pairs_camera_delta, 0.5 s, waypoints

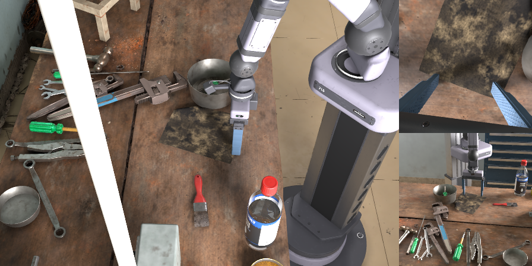R 107 3 1407, 0 63 77, 9 -77 63, 110. Camera 1104, 0 -63 -77

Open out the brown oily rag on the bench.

position x=+62 y=+49 z=-39 rotation rx=+0.1 ry=+5.7 rz=+5.9
